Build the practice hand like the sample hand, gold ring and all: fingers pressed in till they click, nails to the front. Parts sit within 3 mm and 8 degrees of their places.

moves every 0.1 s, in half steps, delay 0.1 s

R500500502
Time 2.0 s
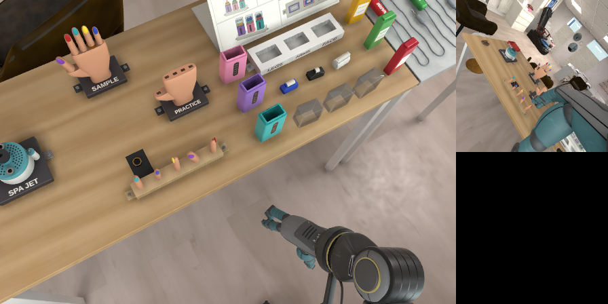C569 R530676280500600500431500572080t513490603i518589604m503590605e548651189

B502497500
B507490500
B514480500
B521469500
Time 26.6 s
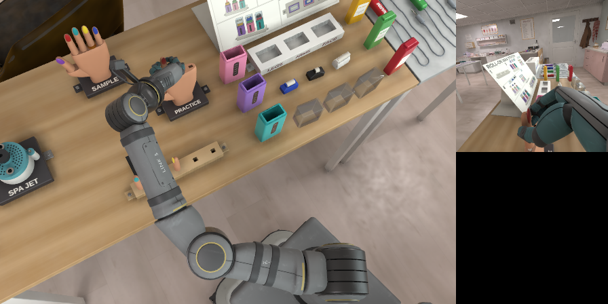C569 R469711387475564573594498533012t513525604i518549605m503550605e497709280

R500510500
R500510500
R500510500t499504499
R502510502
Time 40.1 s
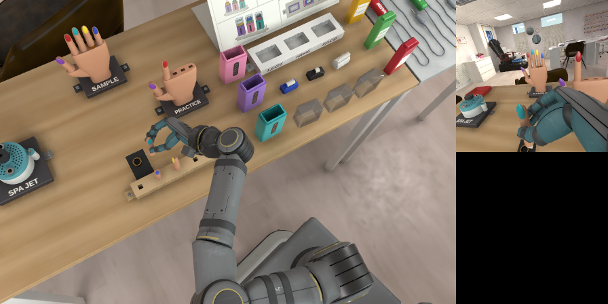C569 R464725345423558471466502594012t513525605i518550605m504549606e502695257

R553432616502502498500e505474619
R549438620500502498500e515476623
R543446624500502498500e523482624
R533458623e529490623
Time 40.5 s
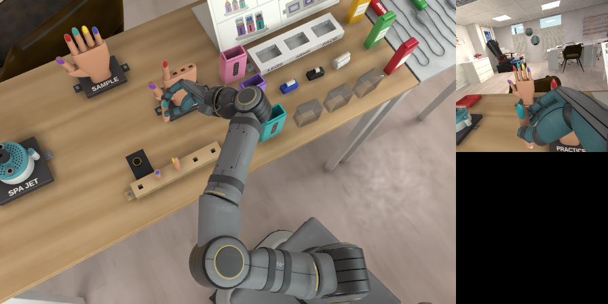C569 R472714364424559472466502594012t513525605i518550605m504549606e502690276

R521470618502500498500e533498613
R508486601e531508595
R496498584
R489508563500502500500
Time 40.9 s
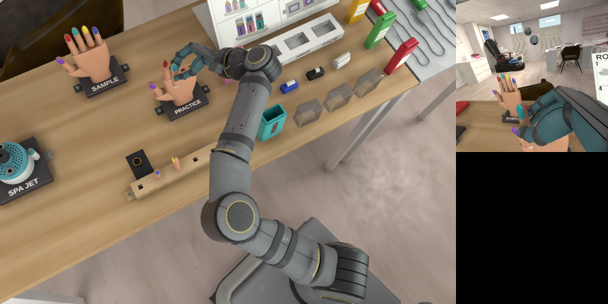C569 R476708382425560472466502594012t513525605i518550605m504549606e507689295

R487512545
R490510527
hold
hold
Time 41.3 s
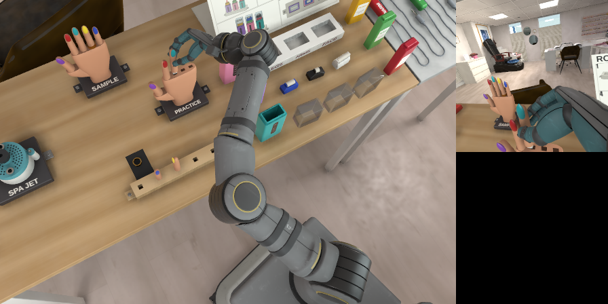C569 R474709391425560472466502594012t513525605i518550605m504549606e510691302

hold
hold
R500502500
R502506502
R502508502
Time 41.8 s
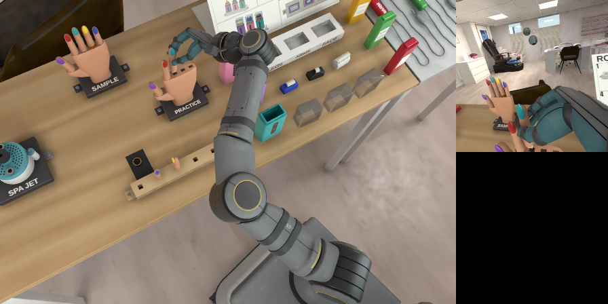C569 R474710391425560472467502594012t513525605i518550605m504549606e510691303

R502510502
R502510500
R502510500
R502508500
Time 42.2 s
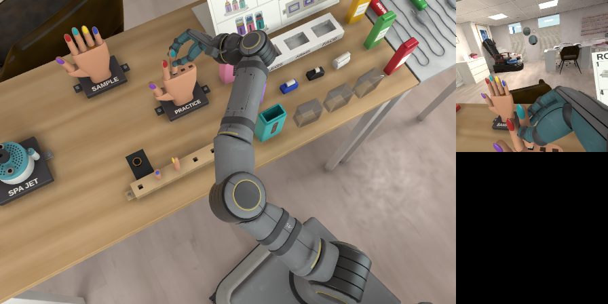C569 R474712392425560472467502594012t513525605i518550605m504549606e509692303

R500508500
R500508500
R500508500
R502510502
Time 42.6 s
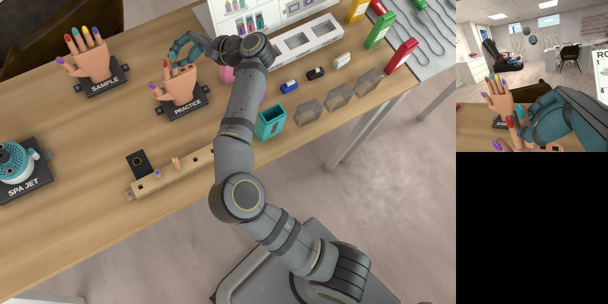C569 R474713391425560472467502594012t513525605i518550605m504549606e509692303

R502510502
R502510502
hold
hold
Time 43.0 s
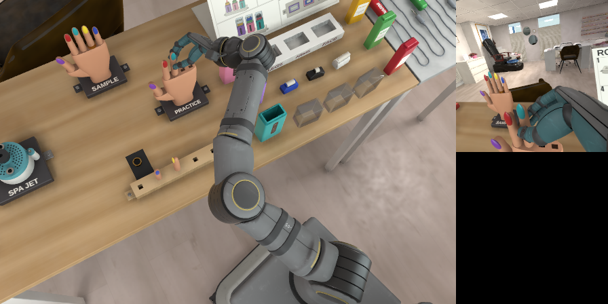C569 R474715392425560472467502594012t513525605i518550605m504549606e509692303

R500500500
hold
hold
hold
Rt501508498i500496499m500496498
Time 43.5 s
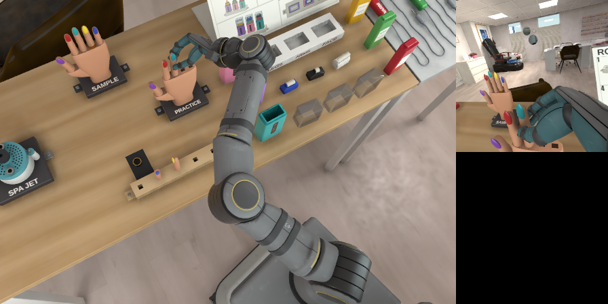C569 R474715392425560472467502594012t513525605i518550605m504549606e509693303

R502504500500498500500t502521492i499487495m500492496
R502508498t504534482i499478489m501487493
R502512498500496500500t506540475i498473485m501484491
R502514498500496500500t505539476e498510504
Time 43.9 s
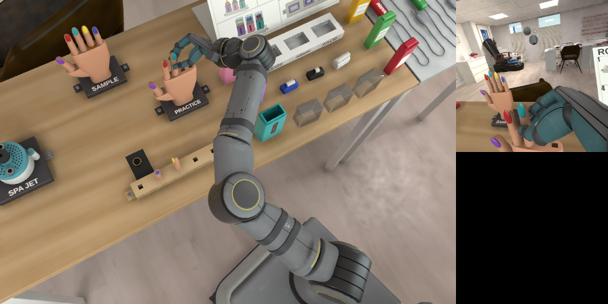C569 R474715392425560472466502594008t513527604i517549605m504549605e509693303

R500516498t505538477e496512504
R500520500
R500524500
R500528500
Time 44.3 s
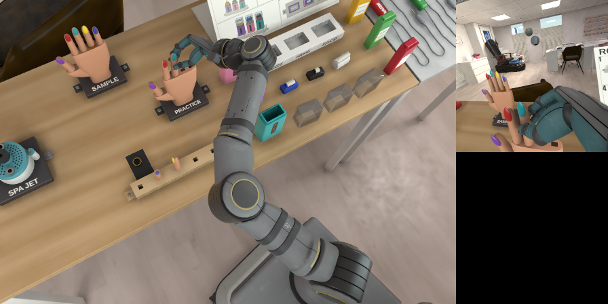C569 R474716391425559471465501594008t514528604i519549605m504549605e509694304

R502530500t504537476i497473484m501484492
R502532500
R500500504498500500500
R498498504498500498500
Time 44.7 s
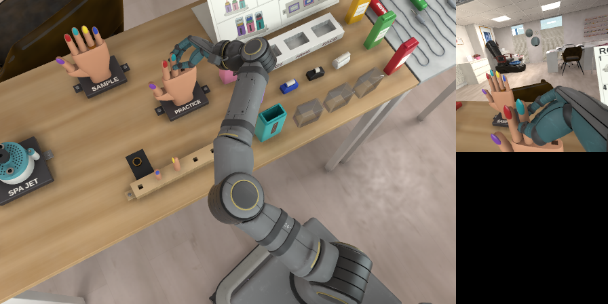C569 R475717391424559472465500594007t517529603i519550606m500549605e509694304

R498498504
hold
hold
hold
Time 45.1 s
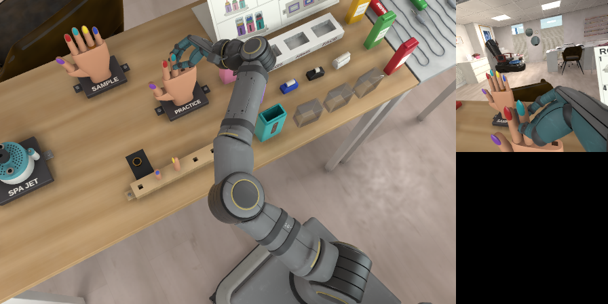C569 R474716391425560471465500594008t515529603i519550605m500549605e509693303

R500498500498500498500
R500494500
hold
Rt505537477i497472485m505485492
hold
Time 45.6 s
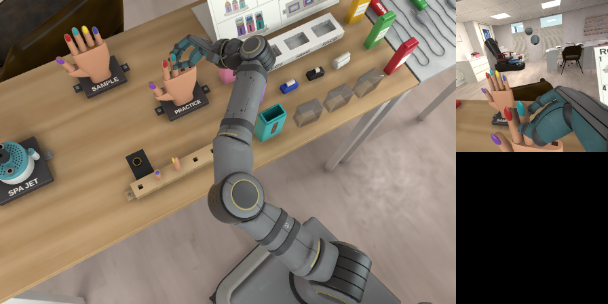C569 R474716391426561471465501594008t515529603i519550605m500549606e509693303

hold
R502498502t502521491i498485494m503492496
R502500502t500501500i501500500m500499500
Rt500499500i501501500m500501500
Rt500499500i501501500m499502500
Rt500499499i500502499m499503500
R502500500t500499499i500502499m499504500
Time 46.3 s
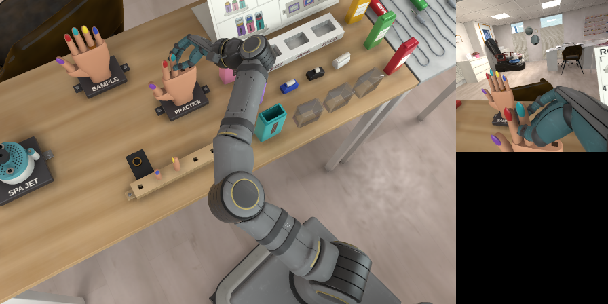C569 R474716391426560471465501594012t514526604i519552606m499550606e509693303

R508494503t500493500i500508500m501510500
R518488505t499492501i499507500m501508500
R528478504498504500500t499495501i499504500m503505500
R534472499500510500500i499501500m503501500
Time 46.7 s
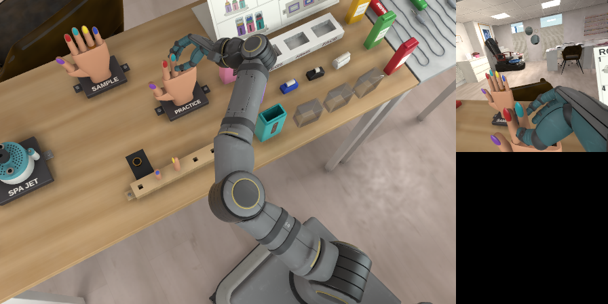C569 R475715391426560471465501594025t514521604i519558605m500558606e509693304

R534470473500520500500m503500500e480484450
R526474444500532500500t499501500e463486409
R516482421500540500500e454492372
R509490410500546500500e457498352
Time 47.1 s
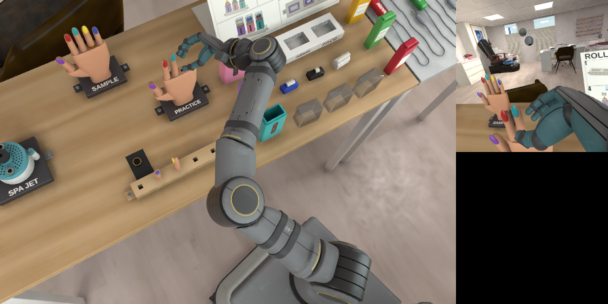C569 R480711389423560478473502596027t513519604i518559605m503559606e507690298

R503498410500548500500e464514345
R499504414500550502500
R496510417500550502500
R494512421500550500500
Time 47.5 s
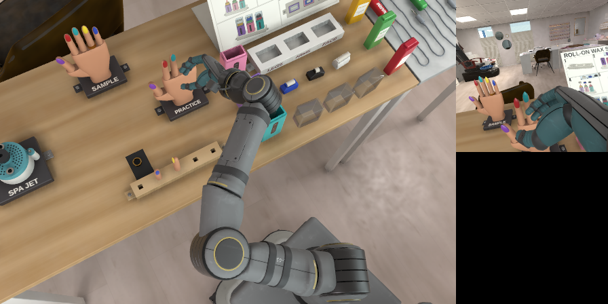C569 R481710376420560498499502600027t513519604i518559605m503559606e501691275

R492514425502550500500
R492516427502550500500
R489520429502550500500
R489524431502550500500e536568390
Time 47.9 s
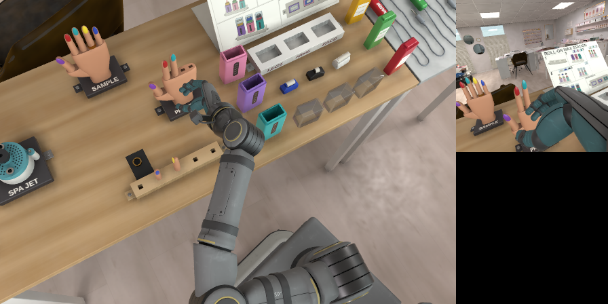C569 R480713364422560520526501597027t513520604i518559605m503559606e502699252

R487526435502550500500e537576409
R487530437502550502500
R487536439502550502500
R486542441502550502500
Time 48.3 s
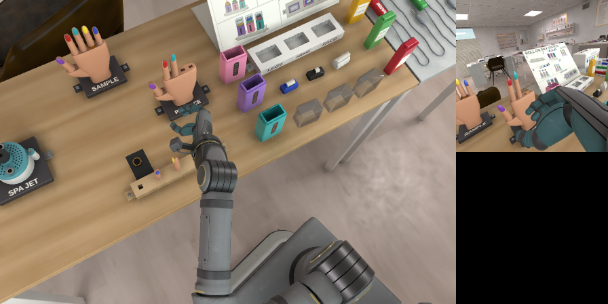C569 R478717354431560541551501586027t513520604i518559605m503559606e508710236

R488548445502550502500
R488556449502550502500e525574482
R489566455502552502500e521554488
R491576459502550502500e515534493
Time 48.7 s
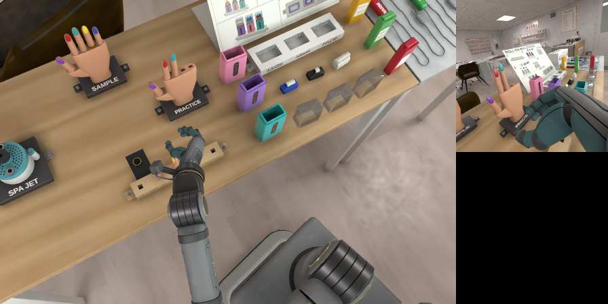C569 R476725345444559558572500569027t513520604i518559605m503559606e513725230

R492582469502546500500e506518498
R496584480500540500500e498504504
R497576490500528500500e496492502
R498562496e496484500
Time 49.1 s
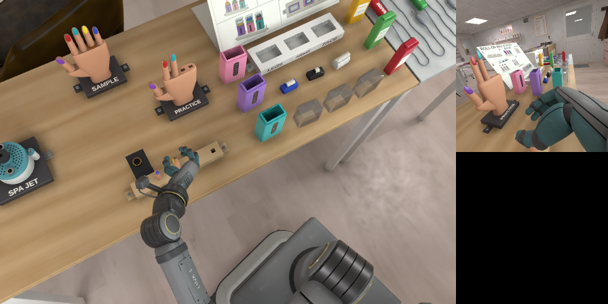C569 R475737339461558572588500548027t513520604i518559605m503559606e515730229

R500548500
R500536500
R500524502
hold
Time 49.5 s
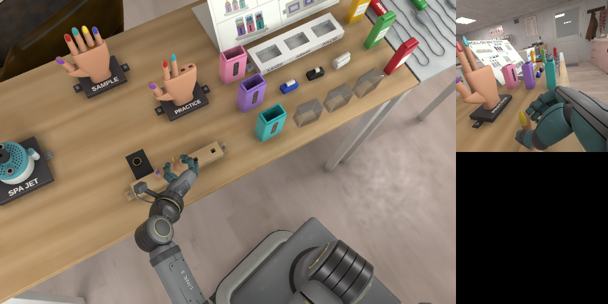C569 R475746339466558574591500542027t513520604i518559605m503559606e514728229

hold
R502500502
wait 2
Rt500504500i500495500m500494500
R500500504
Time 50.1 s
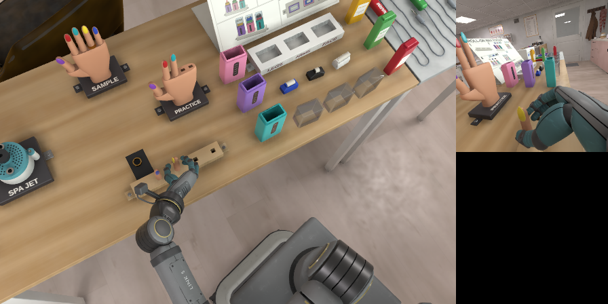C569 R475747339466558574591500542027t513520604i518559605m503559606e515729228

Rt500504500i500494500m500494500
Rt500504500i500494500m500494499
Ri500494500m500494500
Rt500504500i500494500m500494500
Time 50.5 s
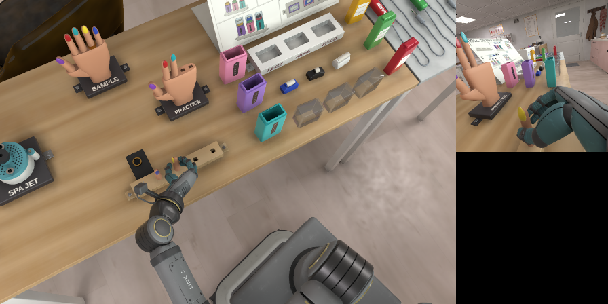C569 R475747339466558574591500542015t513524604i518553606m503552606e514729229

Rt500499500m500495500
Rt500504499i500497499m500499499
R500494502
R500486502m500501499
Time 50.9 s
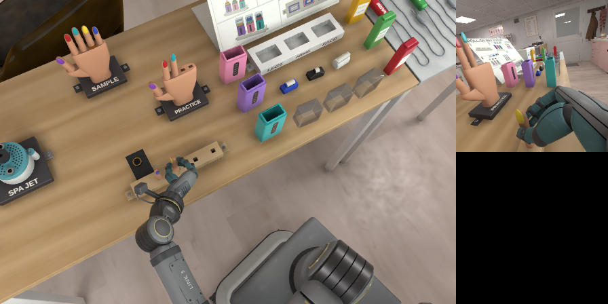C569 R475747339466558574591500542012t513523605i518548606m503548606e514729229

R502472502
R504462504500498500500
R507450515500490500500
R510442531500476500500
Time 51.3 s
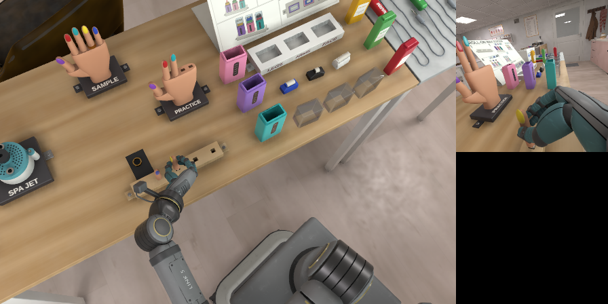C569 R475744339466558574591500542012t513525604i518549606m503549605e514727229

R512438547500464500500
R516440557498456500500
R517444562500452500500
R517448562500450500500
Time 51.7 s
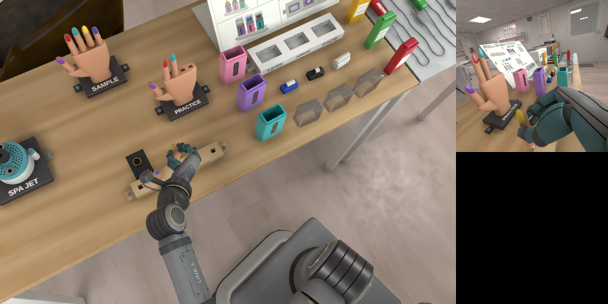C569 R476735344454558567583500556012t513525604i518549606m503549605e513717228

R516454557500450500500
R516462553500454498500
R516468549502458498500
R514472547502462498500
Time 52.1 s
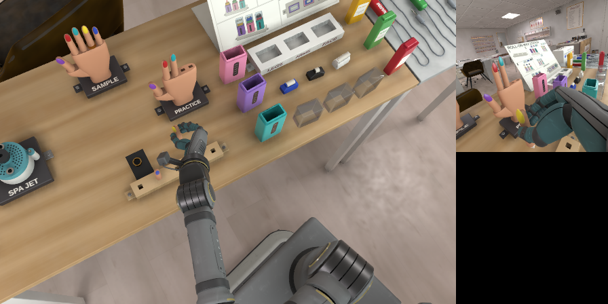C569 R478728353438559551564501577012t513525604i518549606m503549605e515690234

R512472547500462498500
R510472547500460500500
R508472551498454500500
R508470551500454502500
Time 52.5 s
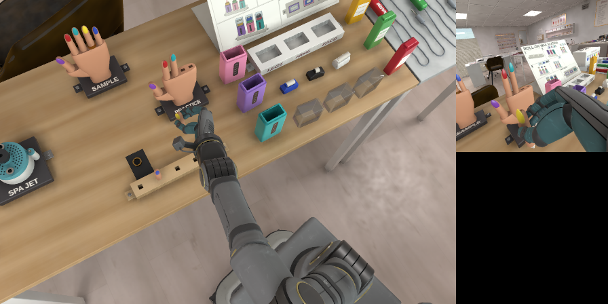C569 R479724360429560537547500588012t513525604i518549606m503549605e530661255

R505468544500458502500
R505466537502466504500
R504470530502472502500
R506476531502474500500
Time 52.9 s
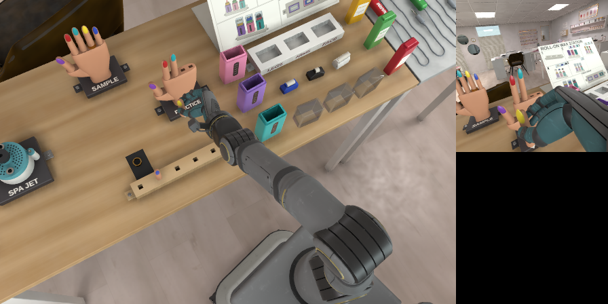C569 R480720366422560520525500597012t513525604i518549606m503549605e549651277

R506480531500474500500
R506484533500472498500
R506486533498470498500
R505484539498466498500
